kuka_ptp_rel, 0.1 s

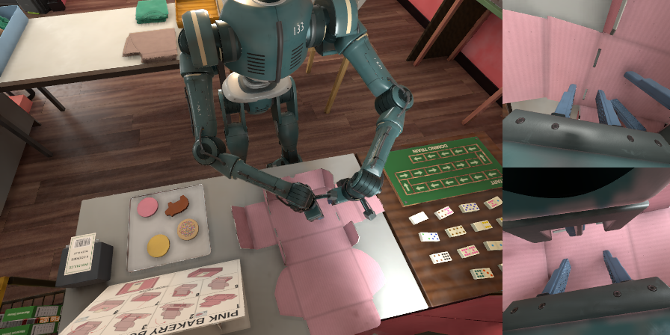R joints 53 9 -68 66 72 -66 -46, 505 61 18, 0 49 -87, 100 2 1, 59. L joints 65 23 -78 70 76 -91 46, 501 133 44, -18 -1 -98, 1 -100 0, 36. Torso joints 368. Base. Camera 729 -234 831, -48 12 -87, 26 97 -1

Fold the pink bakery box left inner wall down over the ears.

R: PTP_REL {A1 0.00, A2 0.02, A3 0.00, A4 0.05, A5 -0.01, A6 0.00, A7 0.03}
R: GRIP(60.0)
L: PTP_REL {A1 1.37, A2 -3.06, A3 0.28, A4 -6.78, A5 -0.99, A6 1.12, A7 -3.58}
